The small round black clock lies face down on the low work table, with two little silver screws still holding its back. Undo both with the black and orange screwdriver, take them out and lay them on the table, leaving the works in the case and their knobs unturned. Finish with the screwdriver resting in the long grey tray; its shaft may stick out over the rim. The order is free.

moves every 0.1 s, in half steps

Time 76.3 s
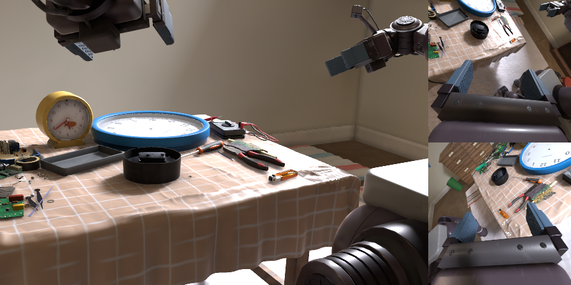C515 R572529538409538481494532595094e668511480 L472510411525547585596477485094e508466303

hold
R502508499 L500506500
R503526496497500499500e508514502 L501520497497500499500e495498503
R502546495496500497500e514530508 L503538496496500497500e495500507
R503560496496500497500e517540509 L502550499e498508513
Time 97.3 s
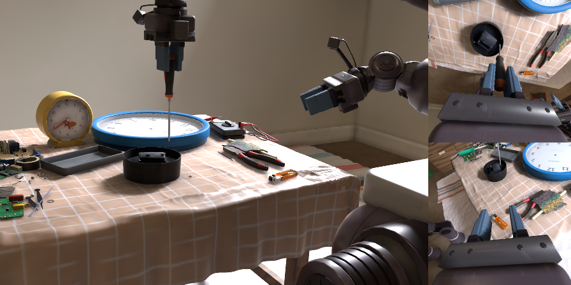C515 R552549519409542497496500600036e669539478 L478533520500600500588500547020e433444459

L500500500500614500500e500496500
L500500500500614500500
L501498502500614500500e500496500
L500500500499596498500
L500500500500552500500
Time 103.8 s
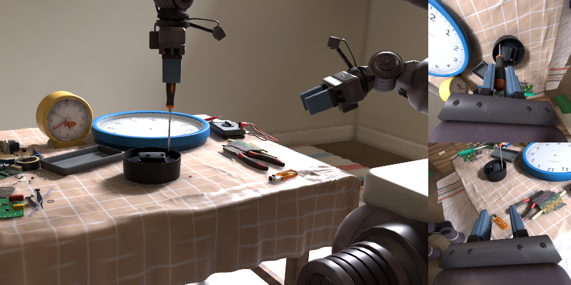C515 R552549519409542497496500600036e669539478 L480539521500600500493500400020e433454459

L501500497502612499500e500496500
L501500497499612498500
L500500496499610498500e500494500
L498502497499608498500
L498500497502608499500e500494500
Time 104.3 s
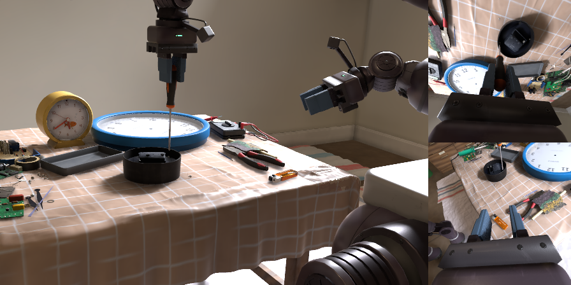C515 R552549519409542497496500600036e669539478 L480539520500600500411500454020e433453459

L498502497500608500500
L496500497500608500500e501494502
L496500500500608500500
L496500500500610500500e500494500
L497502499499610498500
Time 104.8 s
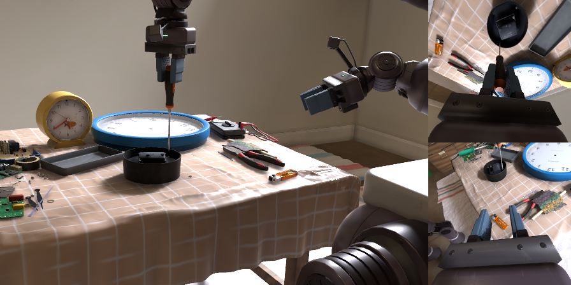C515 R552549519409542497496500600036e669539478 L479539520500600500409500541020e433452459

L498500501499608498500e501494502
L498500501502608499500
L499500503502608499500e500494500
L497502502500608500500
L497500504500610500500e502494503
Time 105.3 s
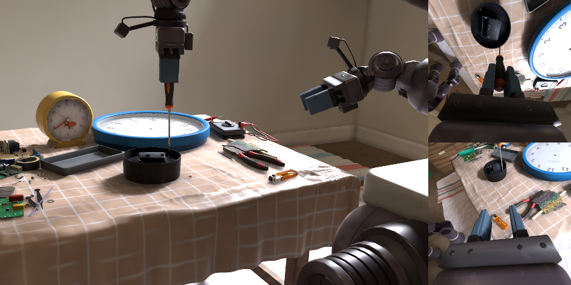C515 R552549519409542497496500600036e669539478 L478539520500600500495500600020e433451459

L499500503499610498500
L500500504500608500500e502494503
L501500502500608500500
L501500502502612499500e505496504
L501500502499614498500
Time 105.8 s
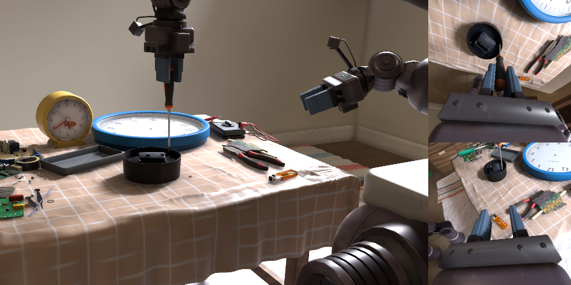C515 R552549519409542497496500600036e669539478 L478539521500600500583500556020e433450460

L502500503499614498500e503496505
L504502503500614500500
L504500503502614499500e502496503
L503498501502604499500
L503500501500572500500
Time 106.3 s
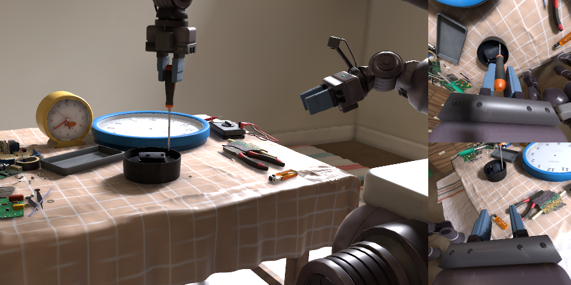C515 R552549519409542497496500600036e669539478 L479539522499600501592501462020e434449461

L500502500500540500500
hold
hold
hold
L502508499
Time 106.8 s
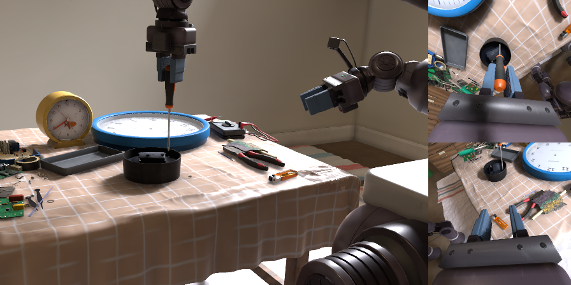C515 R552549519409542497496500600036e669539478 L479539522499600501588501452020e434450461

L502516499
L503518501
L501512502
L500510500
L499514498500494500500e503502505
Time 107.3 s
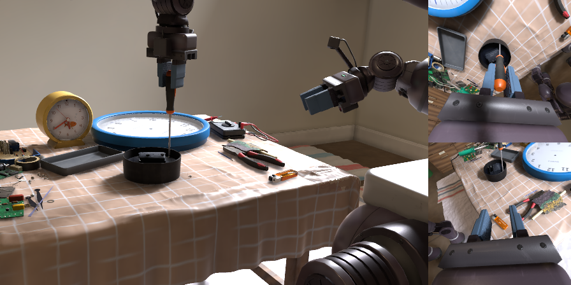C515 R552549519409542497496500600036e669539478 L480542522500600500588501453020e435452462

L497514499500456500500e503502505
L497516499500412500500e500508500
L496516497500392500500e498512497
L495516496498388501500e499512498
L497516495498386501500e495512496
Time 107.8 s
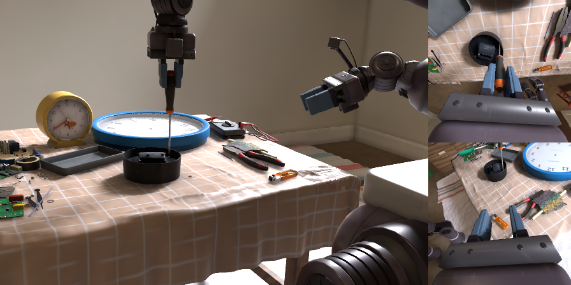C515 R552549519409542497496500600036e669539477 L479542522499600500595500532020e435452462

L496516493498386501500e495512496
L498516492497386499500e498510497
L498516492497386499500e498510497
L500516491498386501500e498512497
L501516493498386501500e499512498
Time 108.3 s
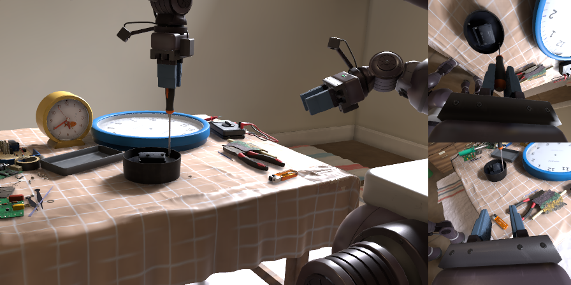C515 R552549519409542497496500600036e669539477 L479542521500600501530500595020e434453461

L501516493497386499500e498512497
L501516493497386499500e499512498
L501516493497388499500e499512498
L503516494497388499500e500514500
L503516494497386499500e500514500
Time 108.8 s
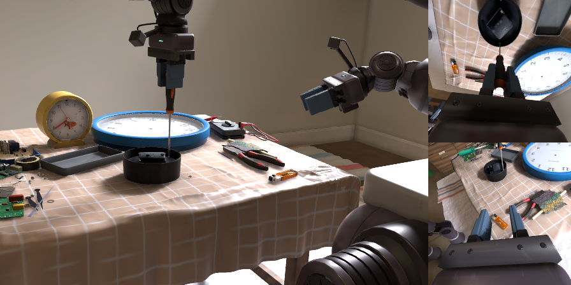C515 R552549519409542497496500600036e669539477 L479542520500600501426499568020e433454460

L503516496497386499500e500514500
L503516496497386499500e500514500
L503516496497386499500e500516500
L505516497499386498500e500516500
L503516498499386498500e500516500
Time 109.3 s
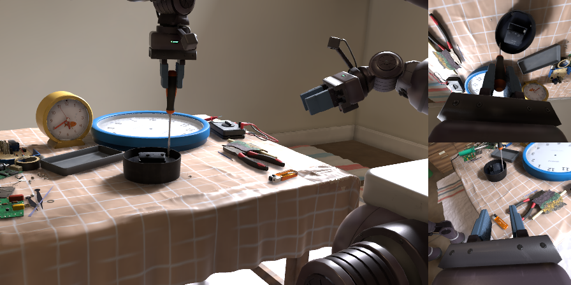C515 R552549519409542497496500600036e669539477 L480542520499600501404499471020e433456459

L503516498498388497500e500516500
L502516499498388497500e500516500
L503516501499386498500e500516500
L501516502499386498500e500516500
L500516500500386500500e499516498
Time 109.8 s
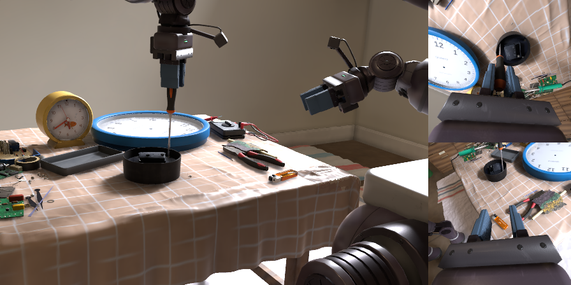C515 R552549519409542497496500600036e669539478 L480542521499600500476500403020e433458459

L498516501500386500500e498516497
L498516501500386500500e498514497
L498514501500394500500e497512495
L499506498500432500500e497504495
L499498498500478500500
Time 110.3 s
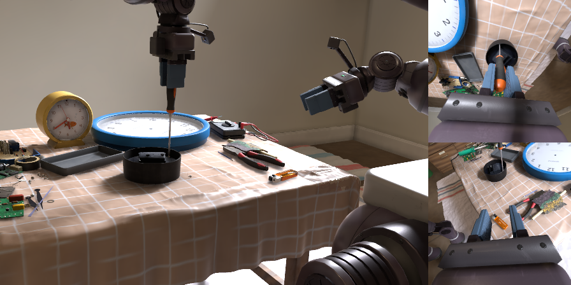C515 R552549519409542497496500600036e669539478 L480542522500600500554501416020e432459459

L499488498500518500500
L502480499500548500500
L502484499499578498500
L501496497499600498500e500488500
L501500497501610497500
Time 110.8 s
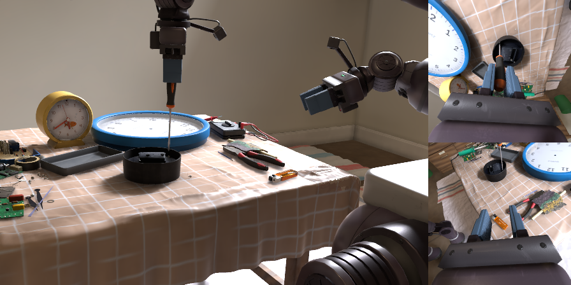C515 R552549519409542497496500600036e669539478 L480539521500600500493500400020e432457458

L503500496502614499500e500490500
L500502496500612500500
L498502497500610500500
L498500497499608498500e500492500
L498500497499608498500
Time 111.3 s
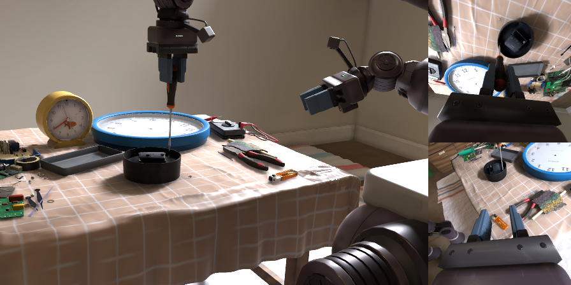C515 R552549519409542497496500600036e669539478 L480539520500600500416501445020e432456458

L499500498500610500500e502492503
L496502497500610500500
L497500499500608500500e501494502
L497500499500608500500
L498500501499608498500e501494502
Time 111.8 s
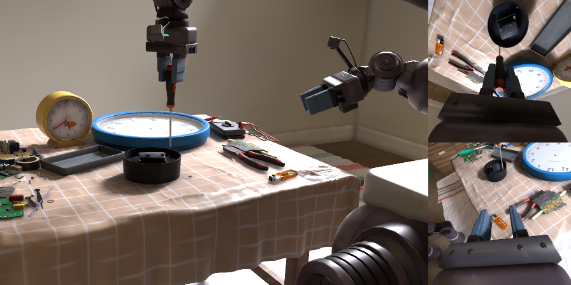C515 R552549519409542497496500600036e669539478 L479539520500600500413500550020e432454458

L497502502499608498500
L497500502502608499500e501494502
L498502501502610499500
L498500501500610500500e502494503
L498500501500608500500
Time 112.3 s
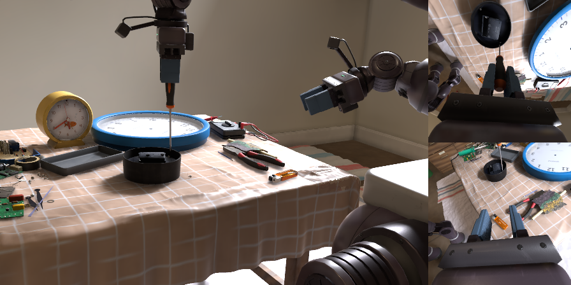C515 R552549519409542497496500600036e669539478 L479539520500600500496500600020e432453459

L499500503499608498500e502494503
L500500504499608498500
L500500504502610499500e502494503
L499500503502612499500
L502500503500614500500e502494503
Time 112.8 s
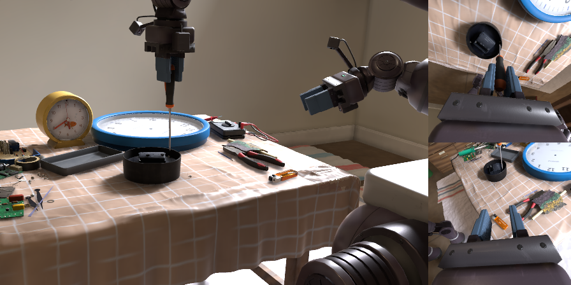C515 R552549519409542497496500600036e669540478 L479539521500600500583500556020e433452459

L504502503500614500500
L504500503500614500500e506494506
L503500501499614498500
L503498501499604498500
L502502499499572498500e502498503
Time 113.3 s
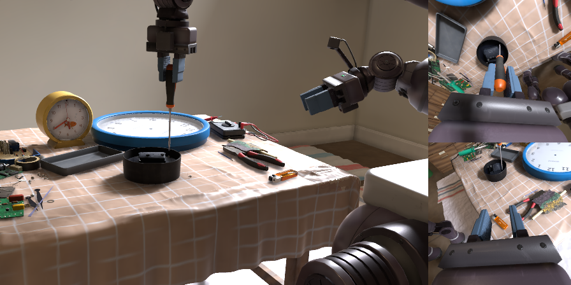C515 R552549519409542497496500600036e669539477 L479539521500600500592500462020e434451461

L500500500502538499500
L501498502502516499500
L500500500500504500500
hold
hold
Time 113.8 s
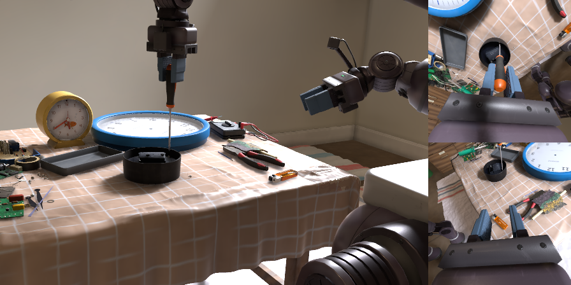C515 R552549519409542497496500600036e669539477 L480539522500600500588500452020e434451461

L498508501
L497516502
L498518501
L500512500
L500512500
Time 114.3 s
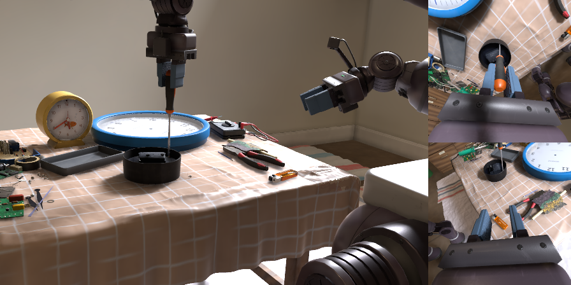C515 R552549519409542497496500600036e669539478 L479542522500600500588500452020e434453461

L500512500500492500500
L497514499500454500500
L497514499500414500500e497508499
L496514497500392500500e497506499
L495514496498388501500e499508498
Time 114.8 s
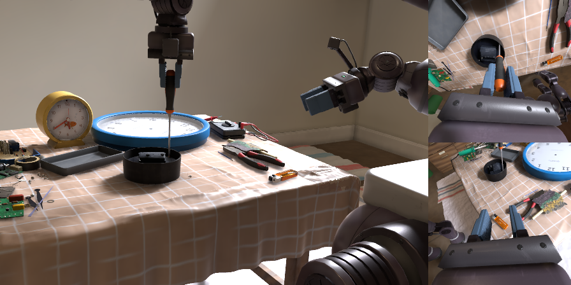C515 R552549519409542497496500600036e669539477 L479542522500600500600500502020e434453462

L495514496498386501500e498510497
L497514495498386501500e498512497
L499514494498386501500e497512495
L498514492500386500500e497510495
L500514491500386500500e497510495
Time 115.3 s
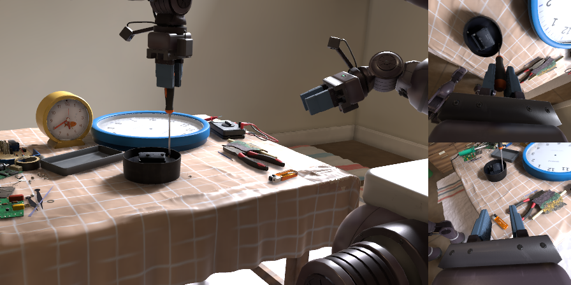C515 R552549519409542497496500600036e669539478 L478542521499600501540500592020e433454460

L502514495497386499500e498512497
L502514495497386499500e499514498
L502514495499388498500e498512497
L503514494500388500500e498512497
L504514495500386500500e499514498
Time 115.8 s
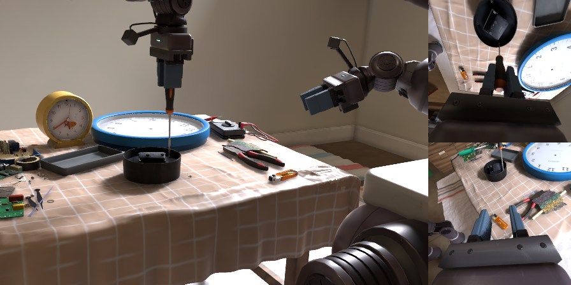C515 R552549519409542497496500600036e669539477 L479542521499600501442499581020e433456459

L503514496499386498500e499514498
L503514496499386498500e499514498
L503514498497386499500e500514500
L503514498497386499500e500514500
L503514498499386498500e499514498
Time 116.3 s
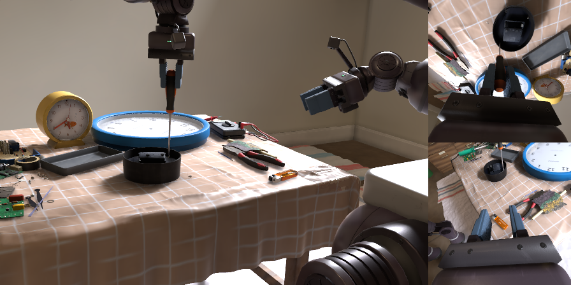C515 R552549519409542497496500600036e669539478 L479542521499600500400499491020e432458459

L503514498499386498500e499514498
L503514501499388498500e500514500
L503514501499388498500e500514500
L503514501499386498500e501518497
L501514502500386500500e501516497
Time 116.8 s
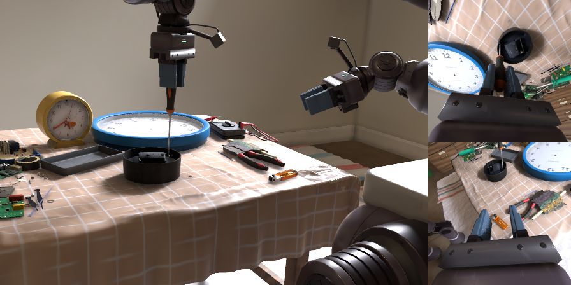C515 R552549519409542497496500600036e669539478 L480542521499600500448500415020e432460458

L501514502502386499500e498512497
L501514502502386499500e499514498
L498514501500386500500e498516497
L497512502500394500500e500514496
L497506499500432500500e498504497
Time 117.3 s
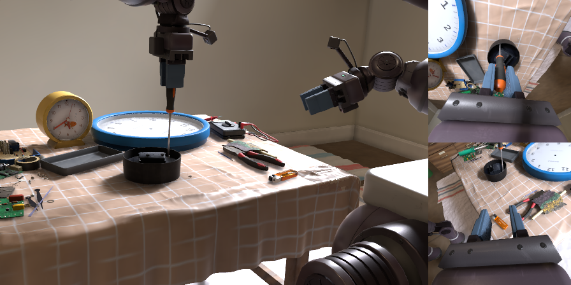C515 R552549519409542497496500600036e669539478 L480542522499600500545500411020e432462458

L499496498500478500500
L502486499500518500500
L502478499502548499500
L502486499502578499500
L501498497499600498500e501490502
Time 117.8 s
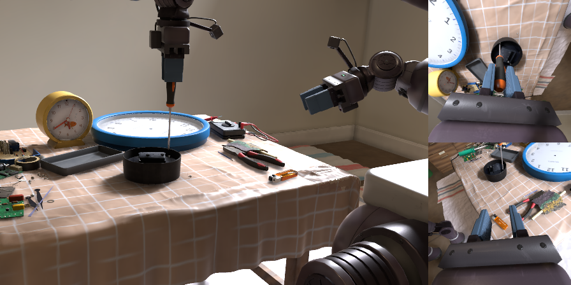C515 R552549519409542497496500600036e669539478 L480539522500600501514501401020e431460457

L501502497499612498500
L501498497500614500500e501490502
L500500496500612500500
L501502497500610500500e501492502
L500502496499608498500
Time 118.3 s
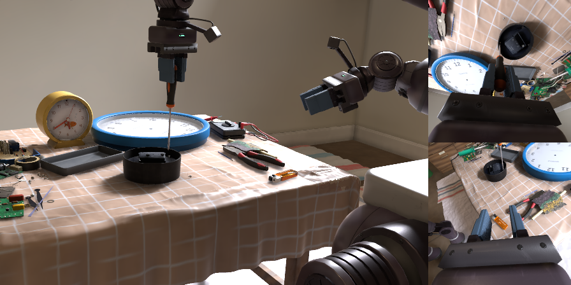C515 R552549519409542497496500600036e669539478 L480539521500600500422500437020e432458457

L498500497499608498500e500492500
L496500497500608500500
L497500499502608499500e500492500
L497502499499610498500
L497500499499610498500
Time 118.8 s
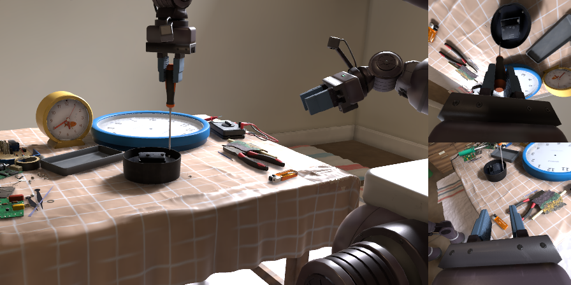C515 R552549519409542497496500600036e669539478 L479539520500600500405501532020e432456457

L497500499500608500500e501494502
L496500500502608499500
L499500503502608499500e502492503
L498502501500608500500
L499500503500610500500e503492505
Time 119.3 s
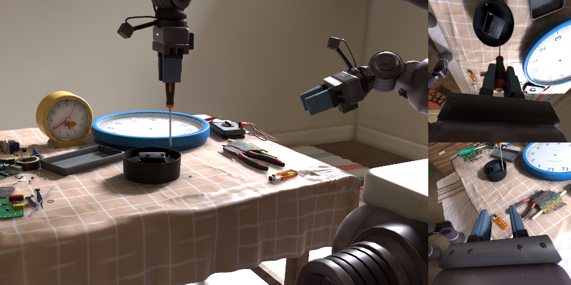C515 R552549519409542497496500600036e669539478 L479539520500600500476500597020e432455458

L497500504499610498500
L497500504499608498500
L499502503500608500500e502494503
L499500503502610499500
L502498503502612499500e503492505
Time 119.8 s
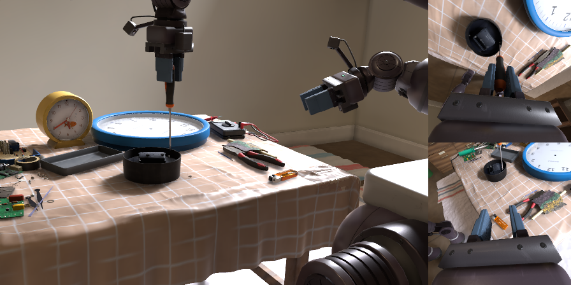C515 R552549519409542497496500600036e669539478 L478539521500600500562500579020e433454459

L501500502500612500500
L502500503500614500500
L503500501499614498500e503496505
L503500501499614498500
L504500503502604499500e502494503
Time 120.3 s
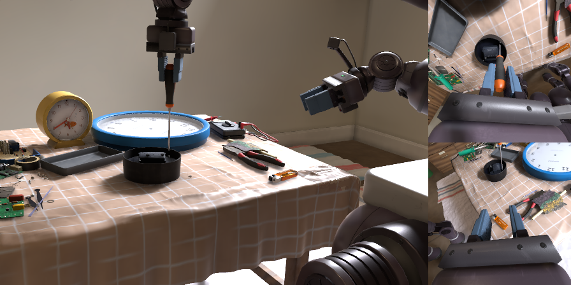C515 R552549519409542497496500600036e669539478 L479539522499600500597500476020e433453460

L503500501502572499500
L501500502500540500500
L500500500
hold
L500500500500500500500
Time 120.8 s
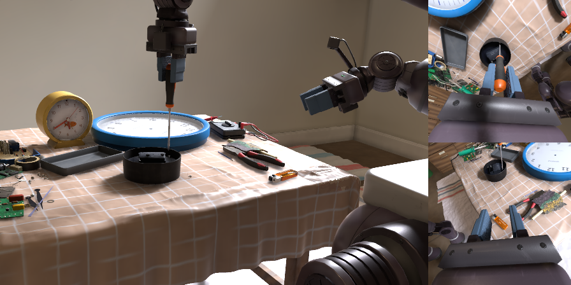C515 R552549519409542497496500600036e669539478 L479539522499600500588501452020e433453460

hold
hold
L502508499
L503514501
L501516502
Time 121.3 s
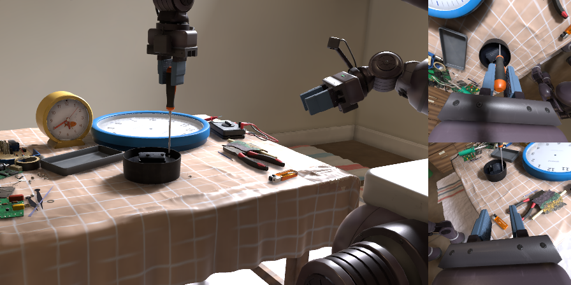C515 R552549519409542497496500600036e669539478 L480540522499600500588501452020e434454461

L500512500
L499512498
L499512498500492500500
L497514499500454500500e501504502
L497514499500412500500e500506500
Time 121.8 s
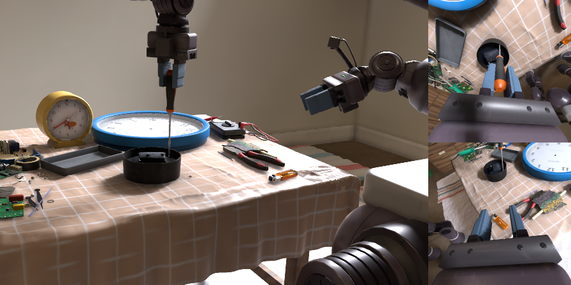C515 R552549519409542497496500600036e669539478 L479542522499600500596501472020e434454461

L496514497500392500500e498510497
L495514496500388500500e497512495
L497514495500386500500e497512495
L497514495497386499500e497512495
L498514492497386499500e497512495
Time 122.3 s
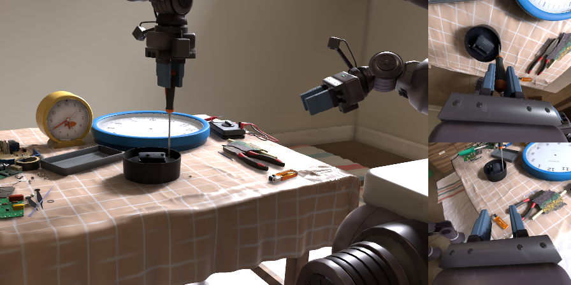C515 R552549519409542497496500600036e669539477 L479542522499600500580500560020e433456460

L498514492499386498500e497512495
L501514493500386500500e497512495
L502514495498388501500e498512497
L502512495497388499500e498512497
L502512495499386498500e497512495
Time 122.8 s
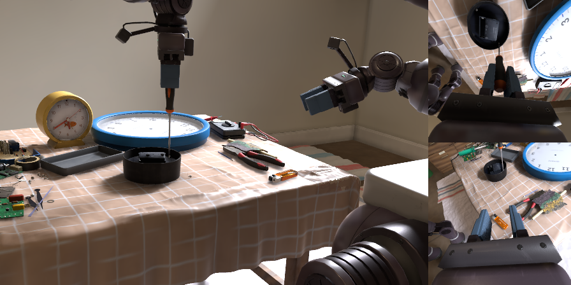C515 R552549519409542497496500600036e669539477 L479542521500600500479500598020e433457459

L503512494499386498500e498512497
L504512495497386499500e499512498
L503512496497386499500e499514498
L503512496497386499500e499514498
L504512495499388498500e498512497
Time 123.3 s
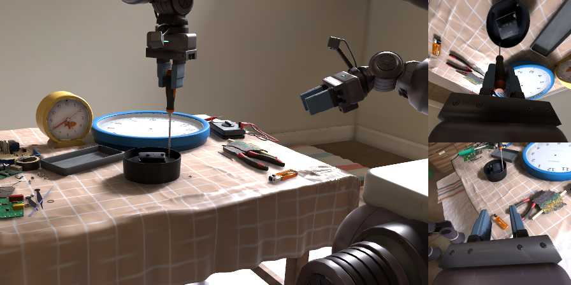C515 R552549519409542497496500600036e669539478 L479542521500600500405500532020e432459458

L505512497500388500500e498512497
L503512498499386498500e502514499
L503512501499386498500e502516499
L503512501499386498500e499514498
L503512501499386498500e499516498
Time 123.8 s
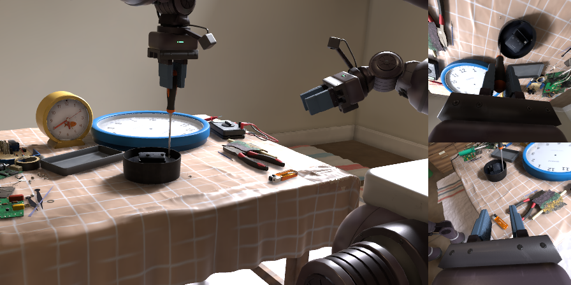C515 R552549519409542497496500600036e669539478 L480542521499600501418499443020e432461458

L503512501501388497500e501516497
L503512501501388497500e501516497
L501512502501386497500e501516497
L501512502499386498500e499516498
L498512501500386500500e498514497
